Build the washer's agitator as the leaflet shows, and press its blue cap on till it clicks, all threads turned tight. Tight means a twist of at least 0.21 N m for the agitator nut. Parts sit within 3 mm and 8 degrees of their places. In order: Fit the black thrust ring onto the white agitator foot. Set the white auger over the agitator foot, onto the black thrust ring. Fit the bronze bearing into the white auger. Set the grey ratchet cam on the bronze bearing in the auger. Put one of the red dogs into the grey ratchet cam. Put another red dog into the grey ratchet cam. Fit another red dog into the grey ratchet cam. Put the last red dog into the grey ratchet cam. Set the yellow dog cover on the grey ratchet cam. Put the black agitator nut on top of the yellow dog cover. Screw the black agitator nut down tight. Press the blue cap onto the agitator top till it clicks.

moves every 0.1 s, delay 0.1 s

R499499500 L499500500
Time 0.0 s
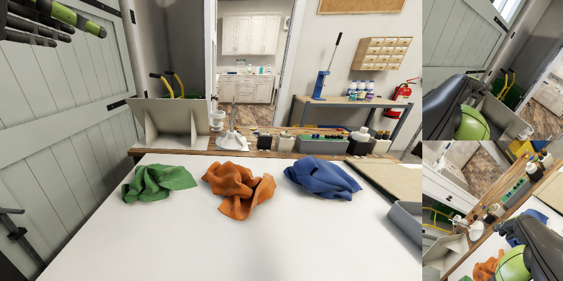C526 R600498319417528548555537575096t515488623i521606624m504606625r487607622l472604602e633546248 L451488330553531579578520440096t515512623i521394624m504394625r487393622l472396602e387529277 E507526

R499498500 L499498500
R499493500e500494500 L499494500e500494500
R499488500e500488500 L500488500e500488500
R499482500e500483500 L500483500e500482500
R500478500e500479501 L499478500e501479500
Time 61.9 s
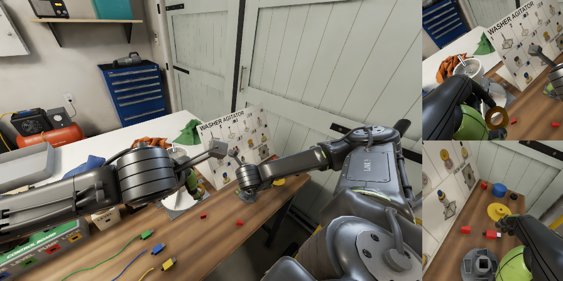C536 R542635360485595526587500550096t515480619i521614620m503614621r488615617l472611597e596559326 L492586321531595508528499404021t515479624i515431625m507455563r490458557l478458551e413558267 E463535

L477479542501493500500e503473499
L475486545501493500500e505474499
L474490546500492500500e510470500
L474492547500492500500e515473502
L475493545501493500500e518485506
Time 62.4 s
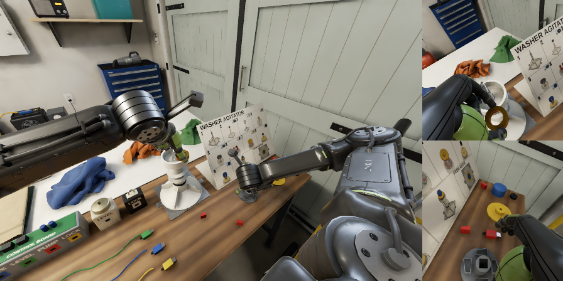C536 R543635360485595526587500550096t515480619i521614620m503614621r488615617l472611597e596560325 L480577345529595512541498409021t515479624i515431625m507455563r490458556l478458551e416542266 E463535

L478497540501494500500
L482500532501495500500
L487503521501496500500
L492503511
Lt501487498i501513497r500499499
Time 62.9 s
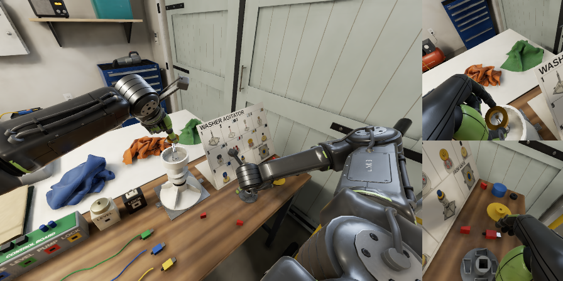C536 R543635360485595526587500550096t515480619i521614620m503614621r488615617l472611597e596560325 L470576362528595515549499413021t515479624i515431625m507455563r490458556l478458551e423540270 E463535

L499500499t501493499i501508499
L500499498t501494499i501507499r500499500
hold
Lm500500501
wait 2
R499499500
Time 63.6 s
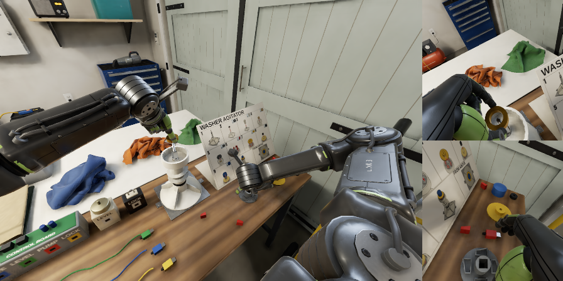C536 R543635360485595526587500550096t515480619i521614620m503614621r488615617l472611597e596560325 L470577363528595515549500413022t515480624i515430626m507455564r490457556l478458551e424540270 E463535

hold
R500498499
hold
hold
L500500499
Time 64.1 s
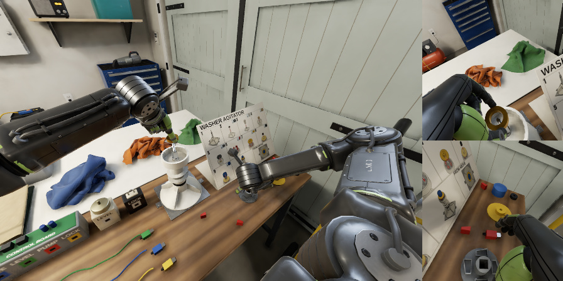C536 R542635360485595526587500550096t515480619i521614620m503614621r488615617l472611597e596560325 L470577363528595515549499413022t515480624i515430626m507455564r490457556l478458551e424540270 E463535

L500501499
L500507499501500501500
L499513499
L499519499501499501500
L499523499
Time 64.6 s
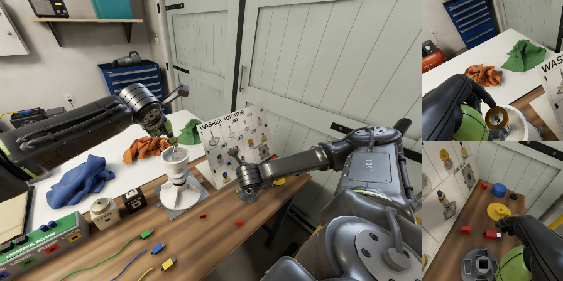C536 R542635360484595526587500550096t515480619i521614620m503614621r488615617l472611597e596560325 L470581364527595516550501413022t515480624i515430626m507455564r490457556l478458551e424542271 E463535

L500525499e500511502
L499524499e500511502
L500521498e500509501
L500518498e501510502
L500515498
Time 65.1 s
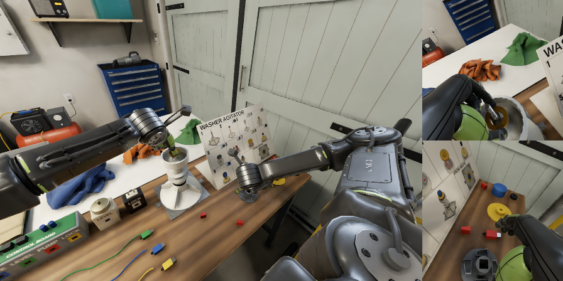C536 R542635360485595526586500550096t515480619i521614620m503614621r488615617l472611597e596560325 L470594364527595517550501413022t515480624i515430626m507455564r490457556l478458551e423548271 E463535

L500511498
L500507498
L499504499
Le501508501
Lt500492499r499500501
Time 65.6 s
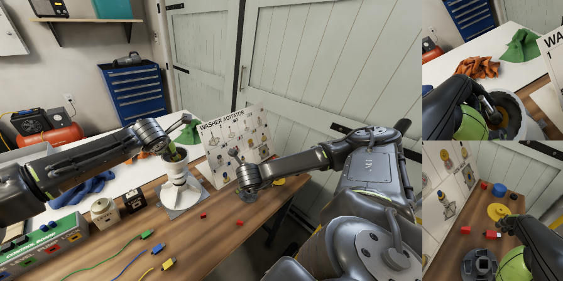C536 R543635360485595526587500550096t515480619i521614620m503614621r488615617l472611597e596560325 L470599364527595517550501413022t516480624i515430626m507455564r490457556l478458551e422552271 E463535

Li501508498r499500500
Lt500493499i501507498
Lt500491499i501509498
Ri499499500m501497500 Lm500500499
Rt500502502i497497502m500481500r500487503l500497502
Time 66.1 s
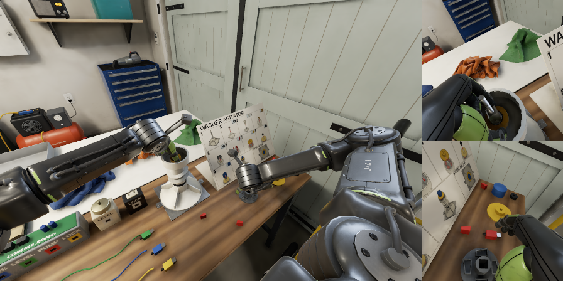C536 R542635360485595526586500550096t515480619i521614620m503614621r488615617l472611597e596560326 L469600364527595517550501413022t516480624i515430625m507455564r489457556l478458551e422554272 E463535

Rt500505503i496494503m501446486r500451496l502472510
Rt500507504i495493504m502438464r502431470l505440498
Rt500506503m502457460r502448452l506435468
Rr502477460l504462453
Rr501496482l502489469
